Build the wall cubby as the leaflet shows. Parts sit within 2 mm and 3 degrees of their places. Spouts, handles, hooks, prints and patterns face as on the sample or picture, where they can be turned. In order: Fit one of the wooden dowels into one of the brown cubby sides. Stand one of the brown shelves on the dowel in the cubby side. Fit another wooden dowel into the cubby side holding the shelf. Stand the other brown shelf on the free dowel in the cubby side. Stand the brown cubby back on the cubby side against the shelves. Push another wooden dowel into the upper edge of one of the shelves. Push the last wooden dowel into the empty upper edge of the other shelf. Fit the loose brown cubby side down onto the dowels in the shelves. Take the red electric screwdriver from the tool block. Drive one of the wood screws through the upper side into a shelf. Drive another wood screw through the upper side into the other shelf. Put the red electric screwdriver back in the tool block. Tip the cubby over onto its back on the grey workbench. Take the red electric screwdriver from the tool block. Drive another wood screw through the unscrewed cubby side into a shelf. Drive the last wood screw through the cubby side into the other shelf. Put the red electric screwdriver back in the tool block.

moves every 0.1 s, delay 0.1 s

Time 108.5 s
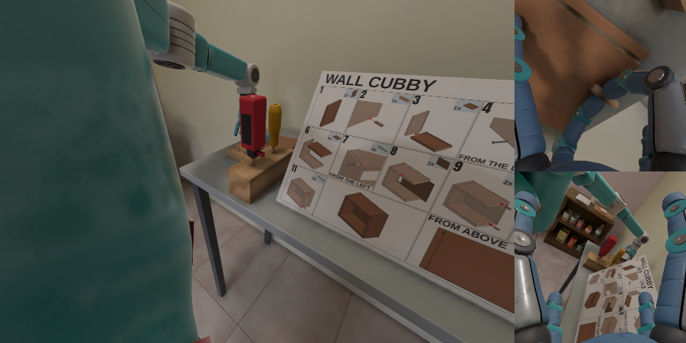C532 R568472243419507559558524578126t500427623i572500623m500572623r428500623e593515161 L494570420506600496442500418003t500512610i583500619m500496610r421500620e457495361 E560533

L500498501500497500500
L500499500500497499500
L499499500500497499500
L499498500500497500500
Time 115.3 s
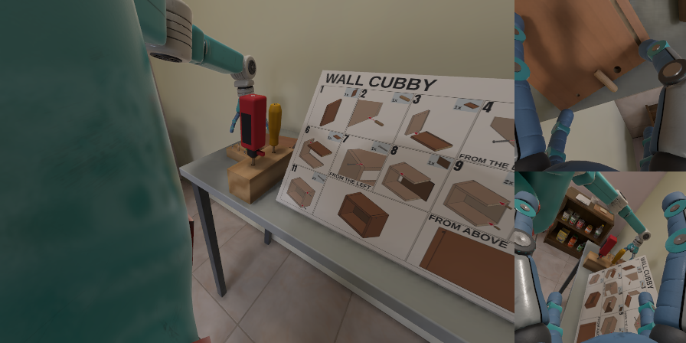C532 R568472243419507559558524578126t500427623i572500623m500572623r428500623e593515161 L494565422510599496468500405120t500567625i575500622m500434625r425500622e456492362 E560533

hold
hold
Lt500497499i495500500m500503499r505500500
Lt500488499i487500500m500512499r513500500
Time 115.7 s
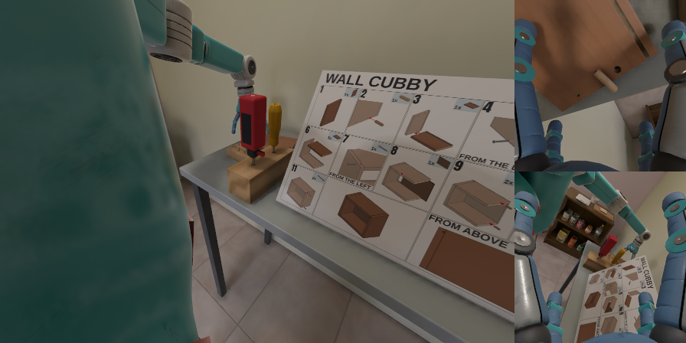C532 R568472243419507559558524578126t500427623i572500623m500572623r428500623e593515161 L494565422510599496468500405126t500571624i572500623m500429624r428500623e456492362 E560533

L500498500500499500500r512500500
Lt500490500i489500500m500510500r511500500
L499498499500499500500t500493500i489500500m500511500r511500500
Lt500495500i488500500m500512500r512500500
